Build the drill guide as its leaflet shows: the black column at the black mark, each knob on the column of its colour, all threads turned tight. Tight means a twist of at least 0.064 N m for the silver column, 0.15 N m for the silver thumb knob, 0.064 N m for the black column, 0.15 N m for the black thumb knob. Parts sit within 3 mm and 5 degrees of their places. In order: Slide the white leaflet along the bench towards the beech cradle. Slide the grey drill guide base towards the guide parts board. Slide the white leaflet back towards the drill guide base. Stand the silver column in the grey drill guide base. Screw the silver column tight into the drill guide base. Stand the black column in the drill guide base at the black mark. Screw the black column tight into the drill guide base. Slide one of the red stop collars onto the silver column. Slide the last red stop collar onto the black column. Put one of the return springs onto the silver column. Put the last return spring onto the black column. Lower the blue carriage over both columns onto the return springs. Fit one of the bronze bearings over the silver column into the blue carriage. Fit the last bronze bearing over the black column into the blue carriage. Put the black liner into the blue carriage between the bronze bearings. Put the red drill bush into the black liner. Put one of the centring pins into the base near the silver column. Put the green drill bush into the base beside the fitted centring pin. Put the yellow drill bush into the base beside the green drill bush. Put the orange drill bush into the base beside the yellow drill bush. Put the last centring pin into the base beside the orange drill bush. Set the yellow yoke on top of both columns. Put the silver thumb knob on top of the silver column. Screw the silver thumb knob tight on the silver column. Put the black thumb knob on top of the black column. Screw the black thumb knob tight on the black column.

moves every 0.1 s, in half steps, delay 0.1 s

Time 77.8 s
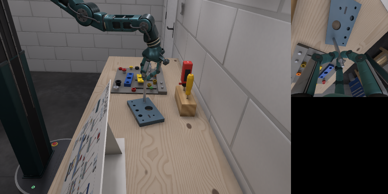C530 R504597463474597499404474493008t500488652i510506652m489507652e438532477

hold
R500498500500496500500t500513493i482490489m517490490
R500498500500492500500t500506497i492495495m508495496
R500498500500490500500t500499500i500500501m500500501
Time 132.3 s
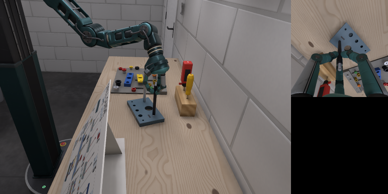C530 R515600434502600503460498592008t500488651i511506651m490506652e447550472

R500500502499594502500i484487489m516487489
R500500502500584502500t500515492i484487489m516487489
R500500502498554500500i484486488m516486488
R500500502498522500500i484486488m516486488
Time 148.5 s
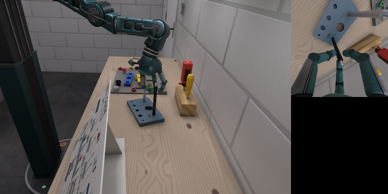C530 R515598434524596517578471555021t500481653i516509653m484509652e456529462

R504500499498384500500
R506500501500382500500
R504500501500382500500
R504500501500384498500
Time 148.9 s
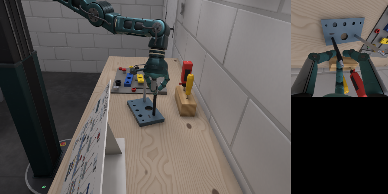C530 R515598434499596529497471596021t500481653i516509653m484509652e456529462

R504500501500384498500
R504500501500392498500
R502500500500434498500
R500502498500476500500
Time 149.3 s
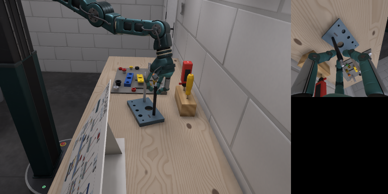C530 R516598434479596519429471564021t500481653i516509653m484509652e456530462

R500500498500496500500
hold
hold
Rt500504500i497498500m502499500
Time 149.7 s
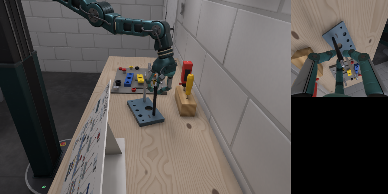C530 R516598434478596518426472561021t500481653i516509653m484509652e456530462

Rt500506500i495497500m504498500
hold
Rt500506500i495497500m504498500
Rt500501499i499500499m504498500
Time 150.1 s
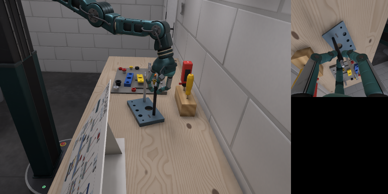C530 R515598434478596518426472561013t500485653i513507653m487508652e456530462

Rm504498500
Rt500506497i494496497m504498498
Rt500512495i486492493m510494494
R500500500500508500500t500515493i483490490m513492491
R498500500500550500500t500514494i484490491
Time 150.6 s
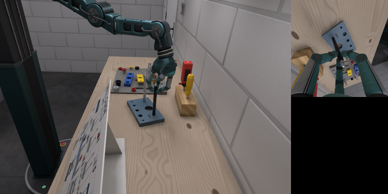C530 R516598434478596518426472561010t500487653i512507653m489506652e456530462

R496500501500594500500
R494500501500614500500t500514493i483490490m514492491
R494500501500618500500t500515492i482489488m516491490
R495500503500618502500t500517491i480488487m518490488
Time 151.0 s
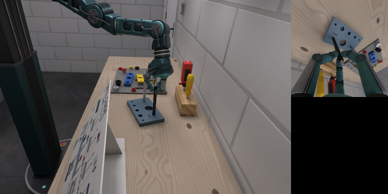C530 R515598434495596528482472594009t500487653i511506653m489506652e455531462

R495500503500618502500i479487486m519489487
R495500505500618502500t500517491
R496500507500620500500i479487486
R497500507502618500500
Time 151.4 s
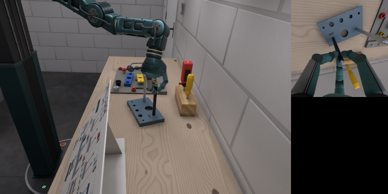C530 R515598434519596521561472574008t500488653i511506653m489506652e455531462

R498500509502618501500
R500500508502618501500
R502500508502618500500
R502500508502618500500
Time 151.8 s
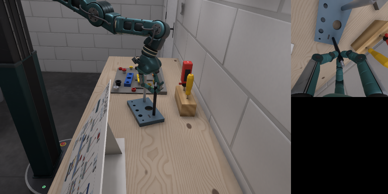C530 R515598434528596499596472499008t500488653i511506652m489506652e456529462

R504500507502618500500
R505500505502618500500
R505500505502620500500
R505500503500618498500
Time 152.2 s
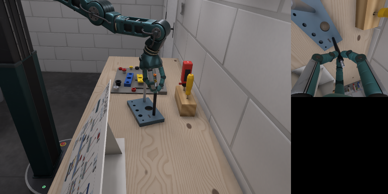C530 R515598434517596477560472425008t500488653i511506652m489506652e457527462

R507500503500618498500
R506500501500618498500
R506500499501616498500
R506500499500618498500
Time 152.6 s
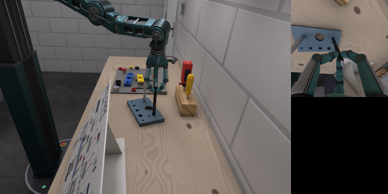C530 R515598434493596472480471406008t500488653i511506653m489506652e456528462

R503500497500620500500
R503500497500618500500
R503500495500618500500i480487486
R501500496498618500500i480487486
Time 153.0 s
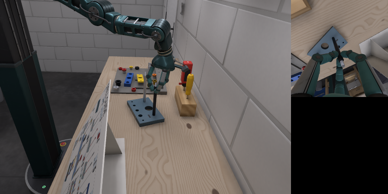C530 R516598434474596488415471456008t500488653i511506653m489506652e456528461

R499500496498610500500i480487486
R500500498498568499500i480487486
R500500500498524500500i480487486
Ri480487486
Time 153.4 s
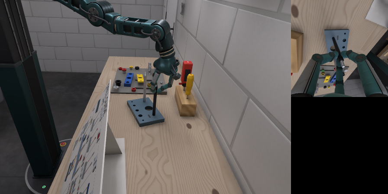C530 R516598434473596506405472516008t500488653i511506653m489506652e456529462

Ri480487486
Rt500511495i487491492m512493492
R499500502500496500500t500504499i495497498m504497498
R499500502500494500500t500499500i501500500m499500500
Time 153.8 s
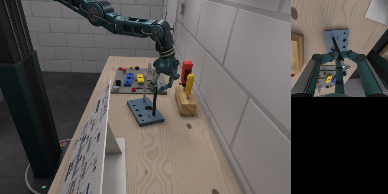C530 R516598434472596505406472516008t500488653i511506653m489506652e456529462

R499500502500492500500t500499500
R499502502500482502500t500498499i501501499m499501499
R499502502500444502500t500498499i501501499m498501499
R499500504500406500500t500495499i504502499m496502500
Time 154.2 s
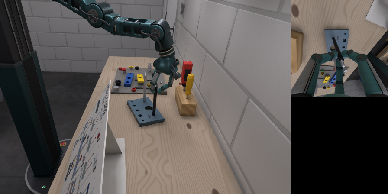C530 R516598434471596502404471504013t500485653i513508653m488507652e456529462

R497498505500386500500
R497498505500382500500
R497500503500384500500i501500500
R496500501500384500500t500501500
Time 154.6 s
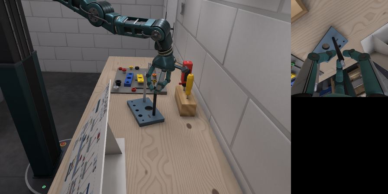C530 R515598435480596479433471431021t500481652i517510652m484509652e456529462

R496500501502384500500
R496500501502384500500
R494500499500384500500
R494500499500382502500
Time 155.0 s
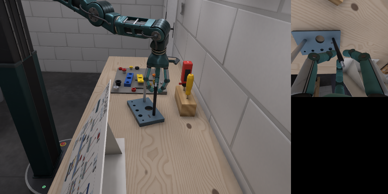C530 R515598435500596472499472404021t500482652i517510652m484509652e456529462

R496498499500384502500
R498498499500384500500
R498500499500384500500
R498500499498384500500
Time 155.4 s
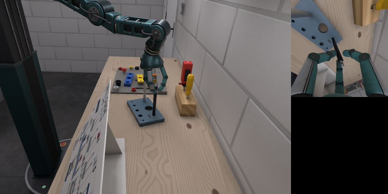C530 R515598434524596484580471447021t500482652i517510652m484509652e456529462

R498498499498384500500
R500500498500384500500
R501500498500384502500
R501500498498384500500
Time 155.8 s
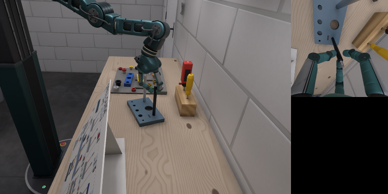C530 R515598434529596505594471516021t500482652i517510652m484509652e456530462

R503500497498384500500
R504502499498384500500
R506498499500382500500
R504500499500382500500
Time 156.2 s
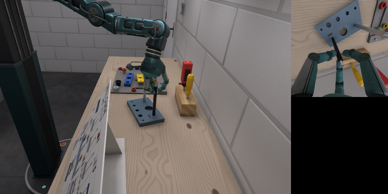C530 R515598434511596526538471588021t500482652i517510652m484509652e456529462

R504500499500384498500
R504502501500384498500
R504500501500384498500
R504500501500392500500
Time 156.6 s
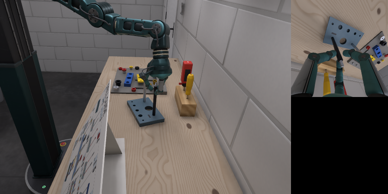C530 R515598434487596526456471585021t500482652i517510652m484509652e456530462

R502500501498432500500
R502500500500476498500
hold
hold
